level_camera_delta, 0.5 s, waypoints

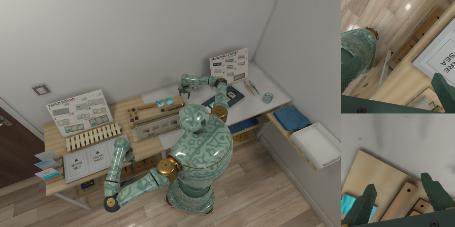R 112 1301 1116, 0 100 -1, 89 -1 -46, 70. L -287 1167 463, -1 100 0, -75 -1 66, 110. Base. Camera 1382, -1 82 58, 100 1 0

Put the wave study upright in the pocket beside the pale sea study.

R371504509501416501500 L500500500500500500500 B500500500
